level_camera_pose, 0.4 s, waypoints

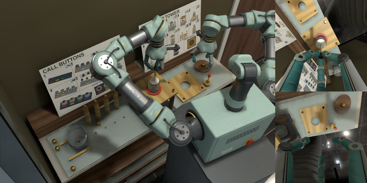R 337 1081 1039, 0 100 0, 99 0 -12, 70, tips 0 -43 147, 37 22 146, -37 21 146. L 81 993 912, 1 100 0, 57 0 -82, 8, tips 0 11 145, 10 -6 145, -10 -6 145. Base. Camera 1345, 0 79 61, 100 0 0
R584770510500600500599500488070t500500500i500500500m500500500 L520748478501600500557500418008t500500500i500500500m500500500 B500500500

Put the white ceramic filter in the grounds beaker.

R584770510500600500599500488071 L520758478501600500557500418000t500486492i482511488m518511487
